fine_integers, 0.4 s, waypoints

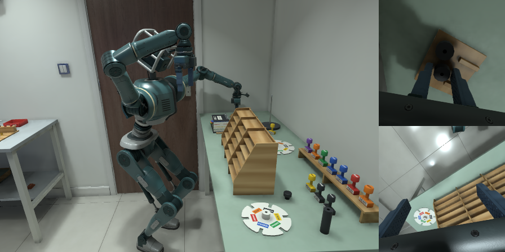R 356 -323 415, 0 0 -100, 0 100 0, 110. L 408 628 30, 1 1 -100, 24 -97 0, 31. Base. Camera 724 -1258 594, -34 88 -33, 94 35 -4
35641,-32271,41466,1,31414,2,11000,40808,62833,2959,-31132,-3868,-146,3090,0,0,0

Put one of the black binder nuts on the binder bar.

35641,-32269,41466,2,31414,1,11000,40791,62835,2968,-31132,-3874,-143,0,14,-7,5
